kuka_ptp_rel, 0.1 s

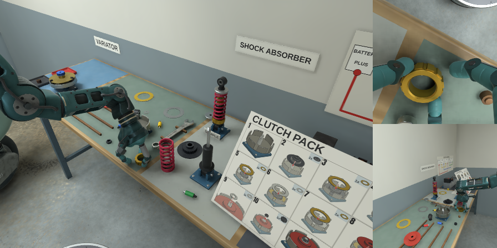R joints 11 10 65 -41 -79 -80, 399 -132 817, 0 0 -100, 19 98 0, 51, tips 0 -37 152, 24 14 150, -31 18 152. Torso joints 845. Base. Camera -51 -608 1442, 69 41 -60, 51 -86 0

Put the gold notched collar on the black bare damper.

GRIP(24.4)
SET_index({index_x 1.1, index_y 0.8, index_z 1.5})
